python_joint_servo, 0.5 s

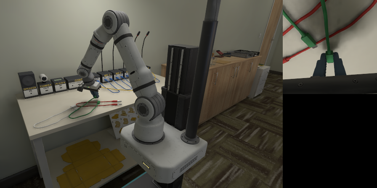R joints 75 25 116 -40 39 107, 97 -498 837, -36 -21 -91, 49 -87 1, 15. Torso joints 385. Base. Camera 544 503 1301, -60 -70 -38, -77 64 3
arm.servo_j([1.314, 0.436, 2.022, -0.697, 0.683, 1.868])
arm.gripper.move(0.015)
torso.move(0.385)
base.move(0.000, 0.000, 0.000)

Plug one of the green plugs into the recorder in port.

arm.servo_j([1.252, 0.420, 1.836, -0.572, 0.721, 1.427])
arm.gripper.move(0.000)
